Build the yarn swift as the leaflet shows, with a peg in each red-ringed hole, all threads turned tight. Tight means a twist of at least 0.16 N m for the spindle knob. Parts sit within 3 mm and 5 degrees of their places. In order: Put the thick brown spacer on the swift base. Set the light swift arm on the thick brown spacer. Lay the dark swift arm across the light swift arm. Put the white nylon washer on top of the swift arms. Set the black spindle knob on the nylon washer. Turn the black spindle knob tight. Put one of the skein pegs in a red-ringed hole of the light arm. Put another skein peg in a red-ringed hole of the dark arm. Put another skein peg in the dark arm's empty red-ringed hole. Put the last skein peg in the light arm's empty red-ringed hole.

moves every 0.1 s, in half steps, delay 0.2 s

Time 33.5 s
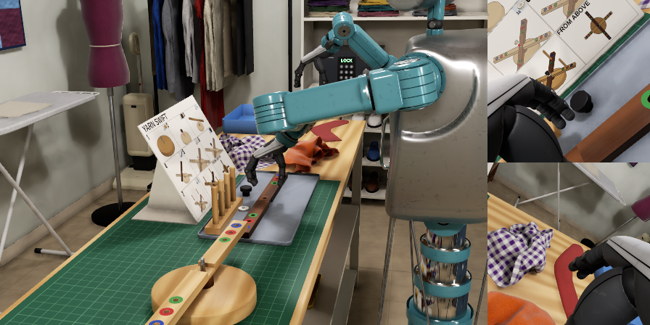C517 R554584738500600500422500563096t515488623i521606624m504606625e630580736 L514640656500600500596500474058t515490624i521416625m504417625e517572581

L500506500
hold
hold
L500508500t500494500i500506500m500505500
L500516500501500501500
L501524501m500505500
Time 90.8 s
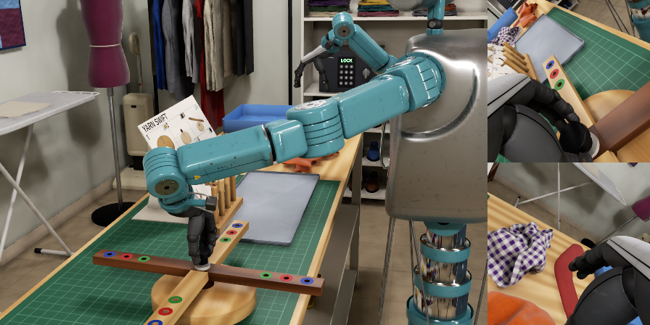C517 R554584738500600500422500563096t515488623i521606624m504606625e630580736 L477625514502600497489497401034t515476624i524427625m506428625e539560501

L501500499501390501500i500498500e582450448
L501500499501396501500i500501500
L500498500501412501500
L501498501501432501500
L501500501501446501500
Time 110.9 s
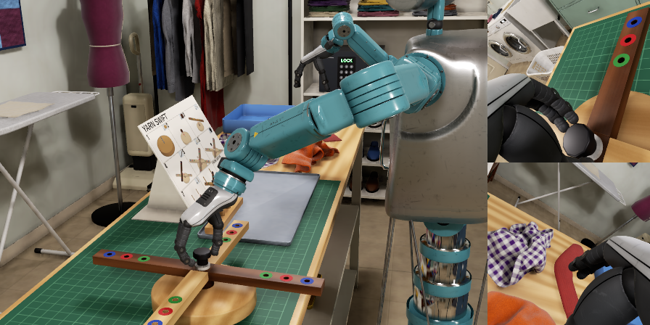C517 R554584738500600500422500563096t515488623i521606624m504606625e630580736 L477625514500600503581498559042t515481624i523424625m507424625e554544492

L503500500500446500500
L501500501500426500500
L501500501500422500500
L500500500500422500500
L500500500499424499500
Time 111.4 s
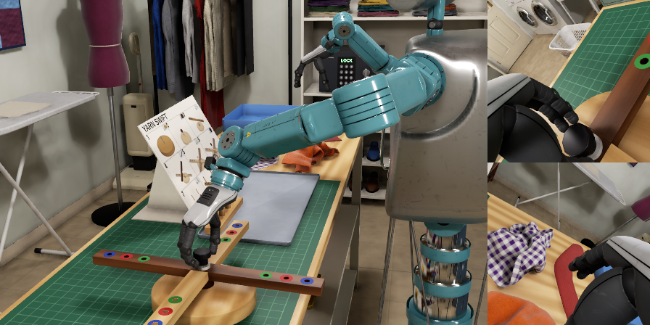C517 R554584738500600500422500563096t515488623i521606624m504606625e630580736 L478625514499600503551498586042t515481624i523424625m507424625e547554495

L501500501499448499500
L501502501
hold
L500500500500500500500
L500500500t500499500i500501500m500501500
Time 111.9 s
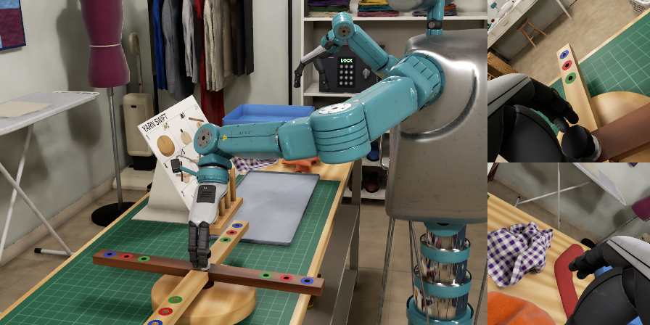C517 R554584738500600500422500563096t515488623i521606624m504606625e630580736 L478625514498600503509498600043t515482624i523424625m507424625e541562500

L500500500500504500500t500493500i500507500m500507500
L501500499500510500500t500489500i500511500m500511500
L499500499500540500500t500496500i500501500m499501500
L499500496500576500500t500490498i500501499m499500499
L499500496500600500500t501481495i499504498m499503497
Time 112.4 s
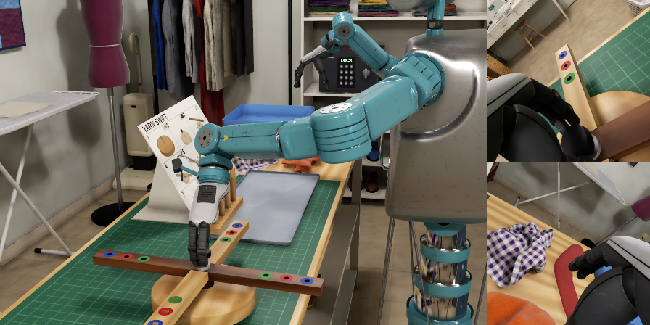C517 R554584738500600500422500563096t515488623i521606624m504606625e630580736 L478625514498600503515497599031t516478625i524431626m507432625e543560498

L500500494500606500500t500479494i499507498m500506497
L499500493499606501500t500477494i499509498m500509498
L499500493499604501500e542442487
L499500493500590500500i499509498
L499500493500574500500
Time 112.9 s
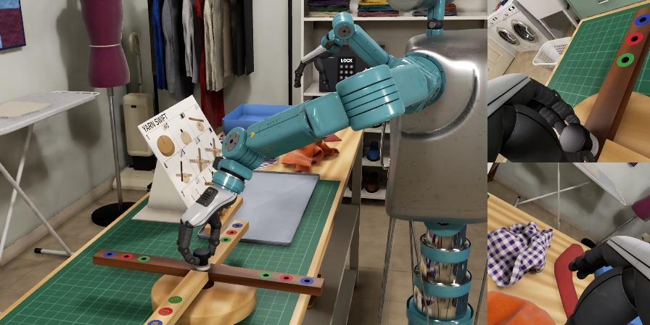C517 R554584738500600500422500563096t515488623i521606624m504606625e630580736 L477625515501600503586498550028t518475624i523431625m506432624e555541492

L500502494500566500500i499510498
L499500496500560500500t498479494e491472511
L498500494500550500500
L498500494499542501500
L498500494499544501500
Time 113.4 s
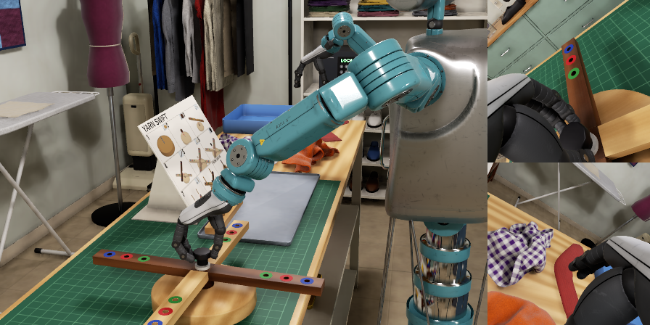C517 R554584738500600500422500563096t515488623i521606624m504606625e630580736 L478625514503600502599497489028t518474624i524430625m506432624e556535493

L498500494500550500500
L498500494500552500500
L497500497501554501500
L499500499500554500500t494481494i499512497
L499500499500554500500
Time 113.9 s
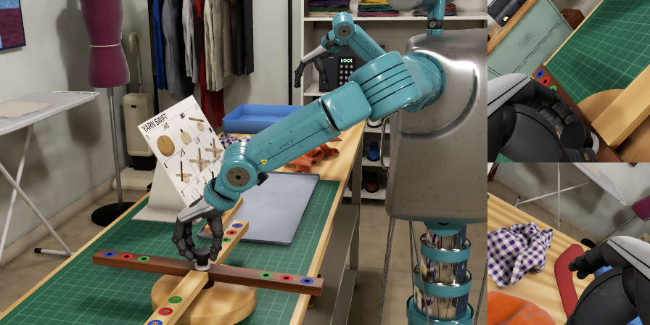C517 R554584738500600500422500563096t515488623i521606624m504606625e630580736 L477625514504600501586497450028t521474624i524430625m506432624e557544490

L499500499500544503500
L499500499500530503500
L500500500499486499500t491481494
hold
hold
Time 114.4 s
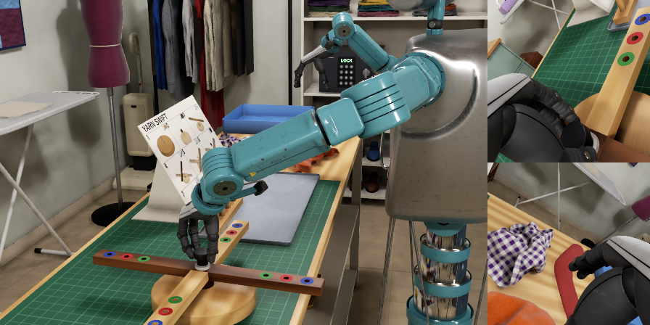C517 R554584738500600500422500563096t515488623i521606624m504606625e630580736 L477625514503600500565498424027t522474624i524430625m505433624e555548491

hold
hold
L499500499500516500500
L499500499500530500500
L499500499501524501500
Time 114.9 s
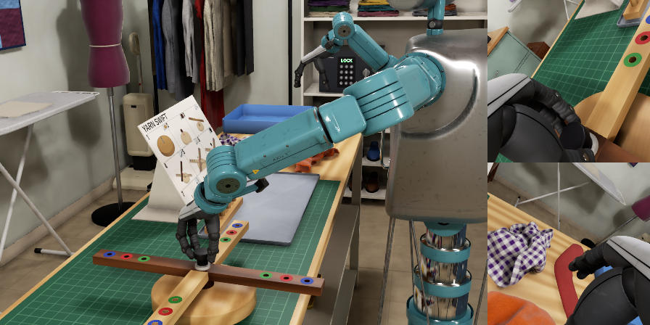C517 R554584738500600500422500563096t515488623i521606624m504606625e630580736 L477625514504600500571497430028t519474624i524430625m506432624e555547491

L500500500501512501500t491481494
hold
L500500500
Lt489481494m501507497
hold
Lt492486496i499509498m501505498
L500498500t497495499i500503500m500502500
L500494500t500501500i500499500m500499500
L500484500499502499500i500499500m500499500
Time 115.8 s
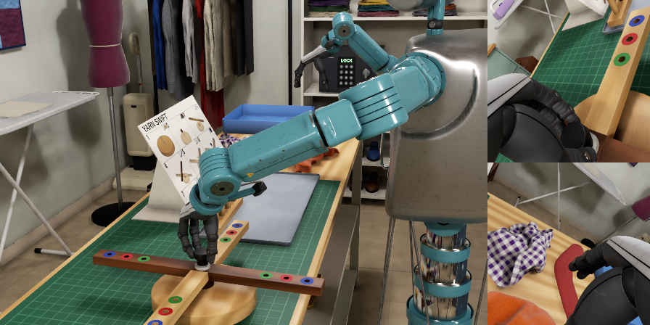C517 R554584738500600500422500563096t515488623i521606624m504606625e630580736 L477625514503600500562498421027t522474624i524430625m505433624e553549492

L501470501t499502500i500499500m500498500
L501460507500498500500t500502500i500498500m500498500
L501458516500496500500t499506500i500495500m500494500
L500460530501492501500t497512500i500489500m501489500
L501466540501486501500t495516500i500485500m501484501
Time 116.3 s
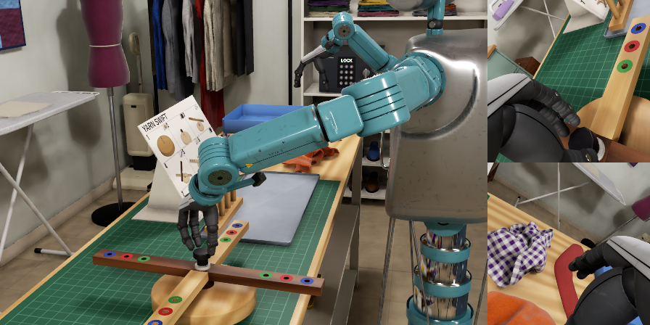C517 R554584738500600500422500563096t515488623i521606624m504606625e630580736 L477619515504600499562497422033t522477624i524427626m505429625e555547491

L501474552500482500500t495514500i500488500m501486501
L502482565500480500500
L501490579500476500500
L502496589501472501500t499502500
L503500599501468501500
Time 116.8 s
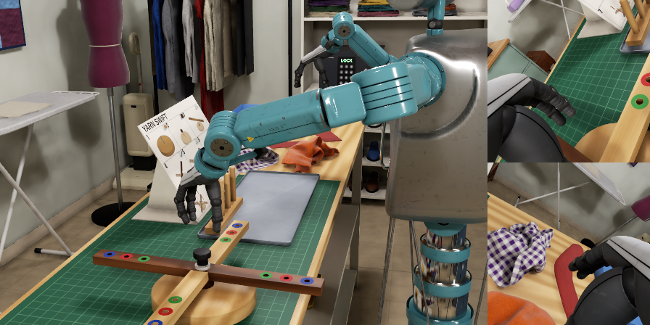C517 R554584738500600500422500563096t515488623i521606624m504606625e630580736 L478612529503600500573497432068t516494624i524411626m506411626e557543491

L504502606500468500500
L502502611500466500500
L501502609501464501500
L501502609500464503500
L501502609500466503500
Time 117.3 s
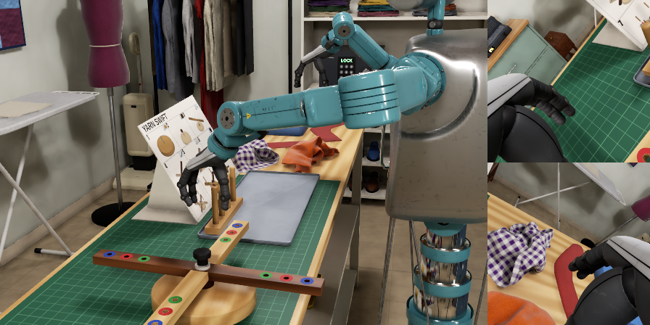C517 R554584738500600500422500563096t515488623i521606624m504606625e630580736 L479612556503600500589497455070t515496624i524411626m506411626e548552495

L499502610500466503500e426590576
L499502608500466503500
L503504602499468501500
L503508594499472501500
L501512579499480501500
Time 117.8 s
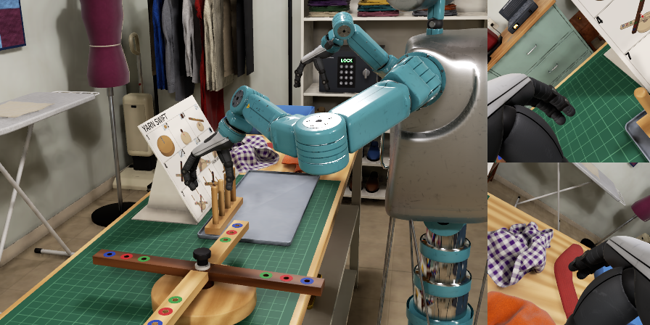C517 R554584738500600500422500563096t515488623i521606624m504606625e630580736 L479612582501600501598499481070t515496624i524411626m506411626e533571510

L502516562500488500500
L502522541
L502522523
L502516509
hold
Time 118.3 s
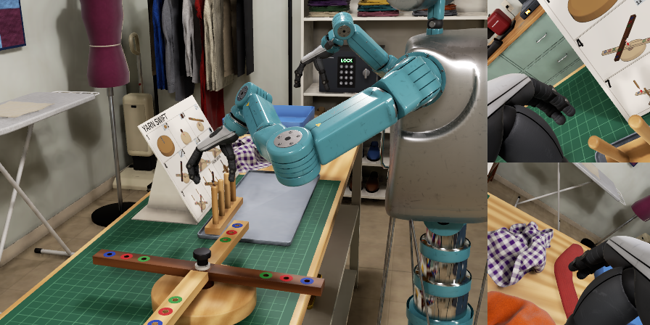C517 R554584738500600500422500563096t515488623i521606624m504606625e630580736 L479616602501600500600499498070t515496624i524411626m506411626e523583532

hold
L499500499
L499502499t500497500i500502500m500503500
L497512500t500491500i500507500m500508500
L497524500499500501500t500488500i500511500m500512500
L499538501t500488500i500511500m500512500
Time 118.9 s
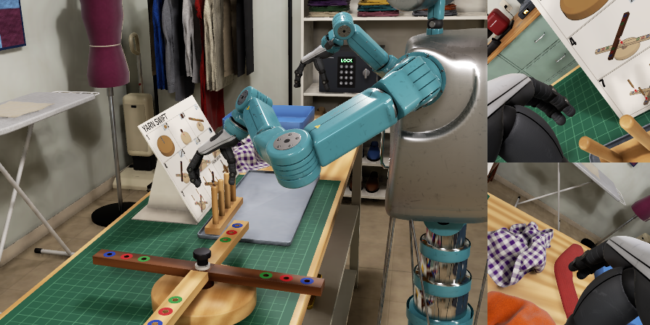C517 R554584738500600500422500563096t515488623i521606624m504606625e630580736 L479619602500600500600500497064t516493624i524414626m506414626e524583532

L500546500t500489500i500512500m500512500
L500546500t500490500i500513500m500513500
L500544500t500491500i500513500m500513500e506510498
L501534501t500490500i500514500m500513500
L500524500t499490500i500507500m500506500
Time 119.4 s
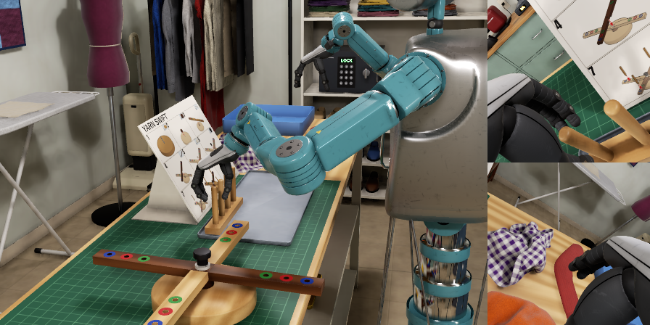C517 R554584738500600500422500563096t515488623i521606624m504606625e630580736 L479630602500600500600500497027t516476624i524433626m506434626e526587531

L500514500t499489500i500506499m500505499
Lt500496499i499504499m500504499
Lt501491497i498508498m500508497
Lt502485494i498511497m500510496
L500496500t502483493i498510496
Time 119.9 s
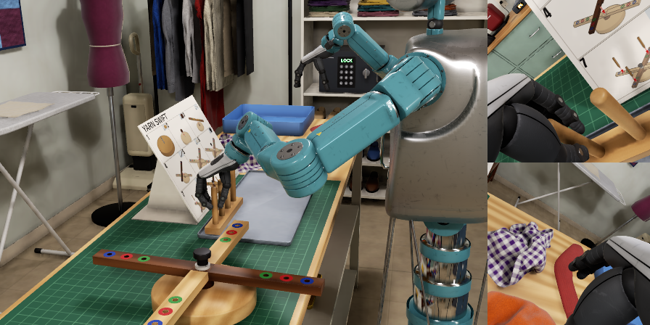C517 R554584738500600500422500563096t515488623i521606624m504606625e630580736 L479633602500600500600500497009t515467624i524443626m506444625e526588531

L500484500t501490496i499506497m499504498
L499470499i499506498
L499460490
L498456477t502489497m500504498
L494456454500498500500i498508497m500505498
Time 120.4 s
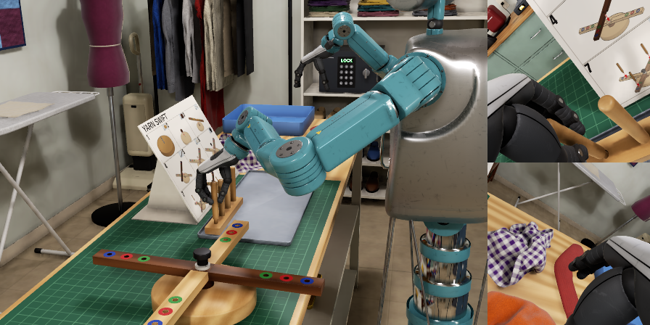C517 R554584738500600500422500563096t515488623i521606624m504606625e630580736 L479628602500600500600500497007t515466623i525443626m506445625e525586531

L491460430501496499500
L491466412501494499500
L489468400501494499500
L488470396501494499500
L488472396501494499500
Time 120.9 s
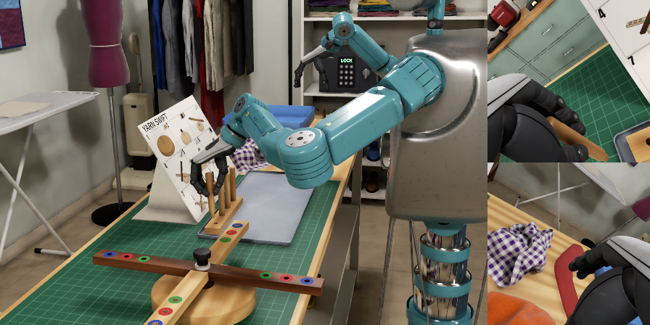C517 R554584738500600500422500563096t515488623i521606624m504606625e630580736 L477619586500600501600500500007t515467624i525444625m506445625e528579519

L489472395501494499500t502487496i498508497m500505498
L489472395501494499500
L488472393501492499500t502486496i498509497
L486474394501492499500i497509497m500506498
L486472394501492499500t502484495i497510496m500507497
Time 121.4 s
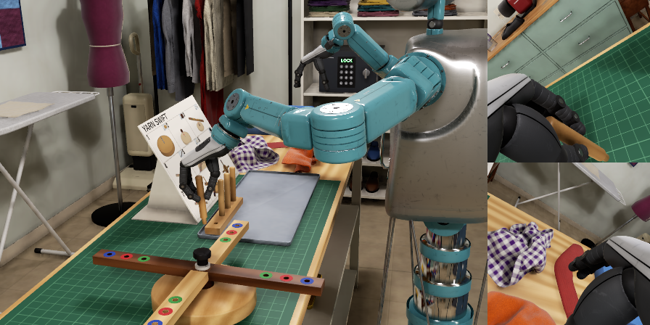C517 R554584738500600500422500563096t515488623i521606624m504606625e630580736 L473610555501600503600499507007t515466624i525444625m506445625e543558498

L489472395501494499500t502487496i497509497m500505498e550436475
L489472395501494499500
L488474393501494499500
L488474393501492499500t501489496
L489474395500492500500t501489497i498509497
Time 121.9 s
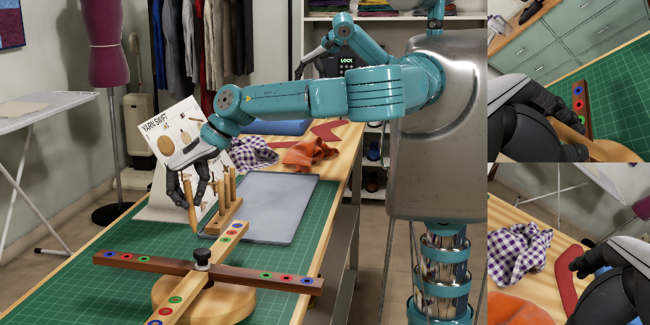C517 R554584738500600500422500563096t515488623i521606624m504606625e630580736 L470603527502600504599497513007t515466624i524443626m506445625e556541491

L488472396500494500500t501490497m500504498
L488472396501494499500i499508497
L487474399503494500500t501490497
L490478402500494500500i498507497
L491486412500494500500t501491497m499503498
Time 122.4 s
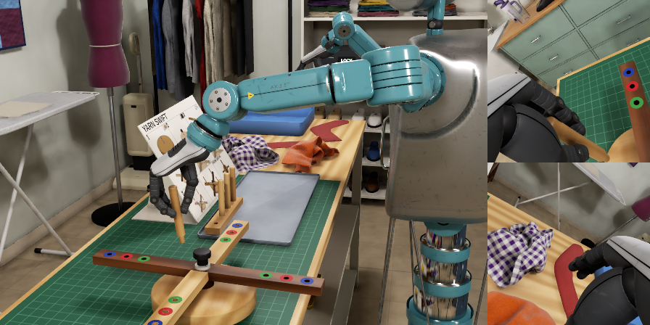C517 R554584738500600500422500563096t515488623i521606624m504606625e630580736 L467596499502600507598496519007t515467624i525444626m507446625e561537490

L492496422500494500500t501490497
L491508433500496500500t501489497
L493520442500496500500t501486496i498509497m500505498
L496536453t501485495i498510496
L496548463500498500500
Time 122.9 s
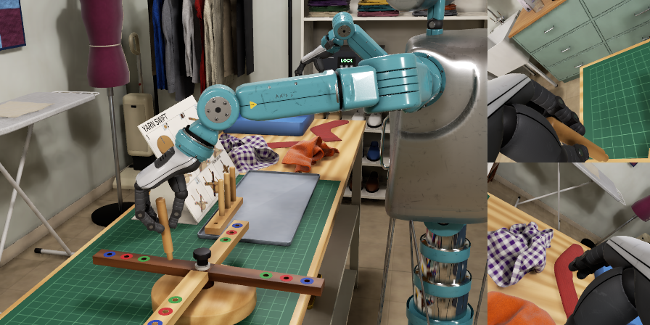C517 R554584738500600500422500563096t515488623i521606624m504606625e630580736 L465596479502600508597496523007t515467624i524444626m506446625e558541490

L496556474
L497556484t501492498i499507498m500503499
L499548493
L501534499
L500518500t501492498i498506498
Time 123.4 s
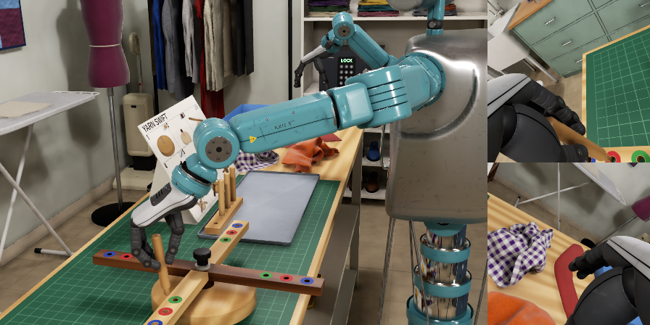C517 R554584738500600500422500563096t515488623i521606624m504606625e630580736 L464609473502600508597496524007t515467624i525444626m506445625e555546491

L500506500t501493498i498505498m500503499
Lt501494498m500502499
hold
hold
L497502500t501492498
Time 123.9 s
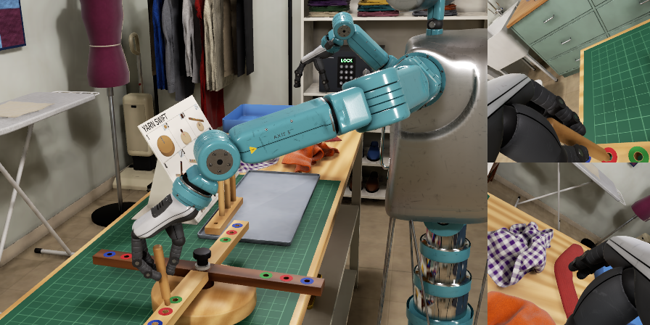C517 R554584738500600500422500563096t515488623i521606624m504606625e630580736 L464612473502600508597496524008t515468624i524444626m506445625e554546491

L496502498t502491498i499506498m500503499
L496504498501500501500
L496504498i498506498
L497508500
L499510499t501492498
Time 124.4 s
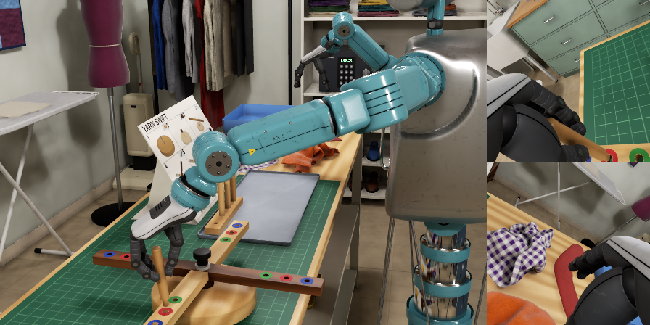C517 R554584738500600500422500563096t515488623i521606624m504606625e630580736 L463612473502600508597496524007t515467624i525444626m507445625e554547492

L500514500t501493498m500502499
L500514500i499506498
L500516500t501494498
L500520500
L500522500
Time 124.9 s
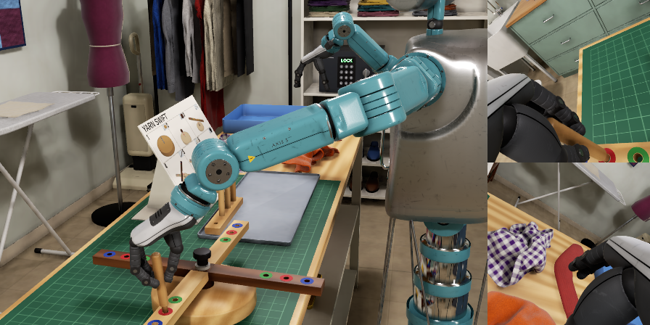C517 R554584738500600500422500563096t515488623i521606624m504606625e630580736 L463616472502600508597497524008t515468624i524444626m507445625e553549492

L500520500
L501512501t501491498
L501506501
Li498506498m500502499
hold
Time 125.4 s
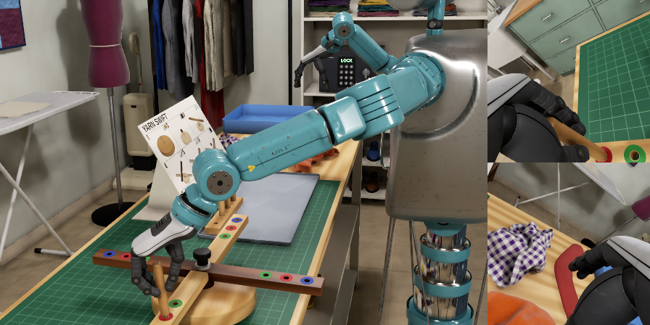C517 R554584738500600500422500563096t515488623i521606624m504606625e630580736 L463619473501600508597497524008t515467624i524444626m507446625e552550492

Lt501492498
L499506499t501493498
L499510499i499506498
L500512500
L500512500t501491498
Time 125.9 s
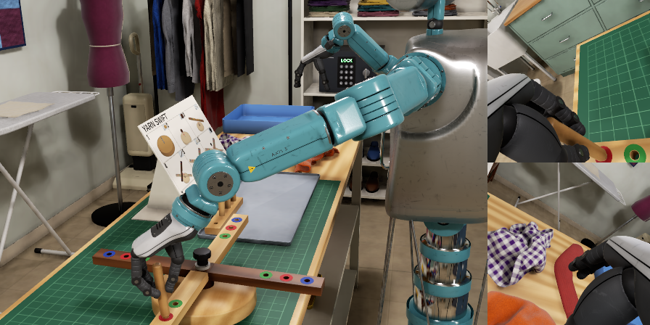C517 R554584738500600500422500563096t515488623i521606624m504606625e630580736 L463620472501600508597497524008t515467624i524444626m507446625e552550493

L500512503t501490497i498507497m499503498
L499512501
L500510500
Lt502487496i498508497m500504498
Lt502484495i498509497m500505498
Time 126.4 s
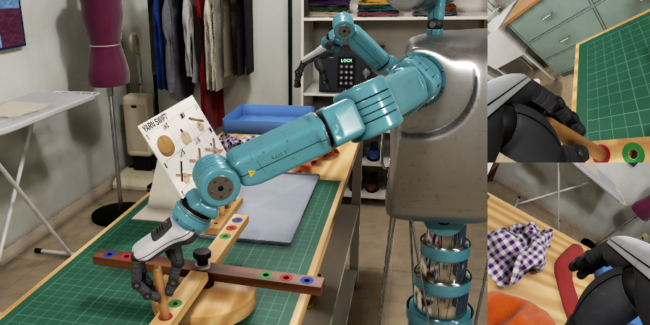C517 R554584738500600500422500563096t515488623i521606624m504606625e630580736 L463621473501600508597497524007t515467624i524445625m506446624e551551493

hold
Lt501488496i498507497m500504498
L500504500t500496499i499502499m500501499
L500498500t500501500i500499500m500499500
L499484501t500501500i500499500m500498500
L500470503t500502500i500498500m500498500
L500450500t500502500i500498500m500497500
L500440500500502500500t500505500i500493500m500493501
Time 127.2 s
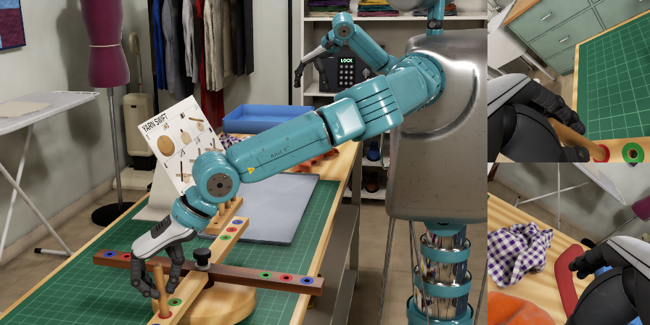C517 R554584738500600500422500563096t515488623i521606624m504606625e630580736 L463618473502600508597496524011t515470624i525442625m506444624e552549492

L501446510500504500500t500511500i500487500m500486501
L503458521500506500500t500515500i499483500m500482501
L506474546500512500500t500517500i499482500m500480500
L509486567499516501500t500518500i499482500m500481500
L512496589499520501500i500487500m500486500
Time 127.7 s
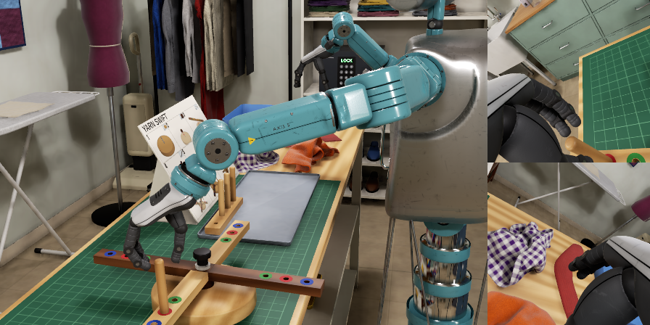C517 R554584738500600500422500563096t515488623i521606624m504606625e630580736 L464606478502600508598497519045t515485624i524424626m506424625e556544491

L513500601500524500500t500506500
L514504608500526500500
L514506608499526501500
L516506609499526501500
L515506610500526500500
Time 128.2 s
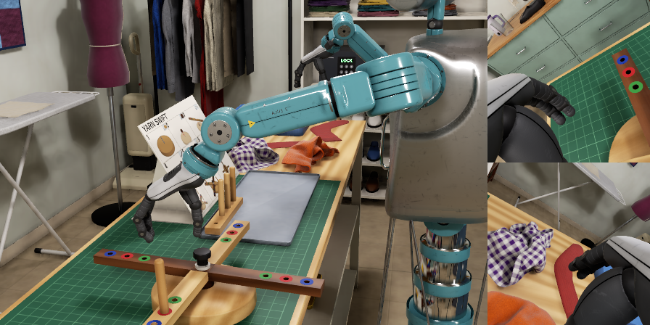C517 R554584738500600500422500563096t515488623i521606624m504606625e630580736 L467606501502600506600498500070t515496624i524411626m506411625e559540490

L514506608500526500500
L514508608500526500500
L515508610499526501500
L515506610499526501500
L514506608500526500500
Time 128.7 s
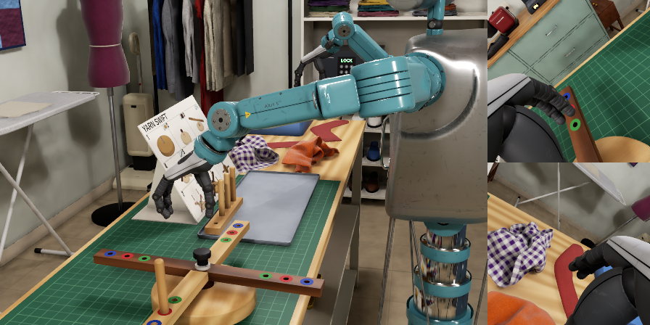C517 R554584738500600500422500563096t515488623i521606624m504606625e630580736 L471608533502600503597498474070t515496624i524411626m506411625e555542491

L514506608500524500500
L514506608499524501500
L515506610499526501500
L515506610499526501500
L514506608499526501500e449554542
